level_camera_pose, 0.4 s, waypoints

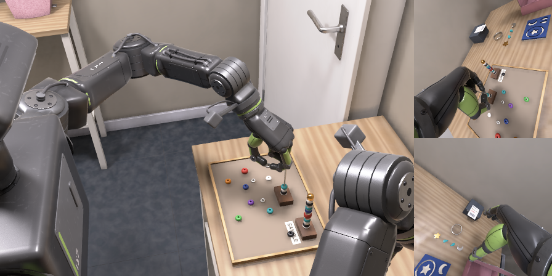R 249 548 338, 0 100 0, 99 0 17, 96, tips 15 -12 123, 21 106 124, 4 106 125, -13 107 122, -28 104 102. L 98 723 687, 0 100 0, -86 0 51, 3, tips 18 -32 106, 19 -54 108, 7 -45 65, -10 -41 58, -21 -41 52. Base. Camera 853, -4 67 74, 100 5 0
R562637335500600500599500517096t500500500i500500500m500500500r500500500l500500500 L525681422500600500414500551003t500500500i500500500m500500500r500500500l500500500 B500500500

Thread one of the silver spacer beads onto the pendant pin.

L534677425500600500414500551000t499498499i501504498
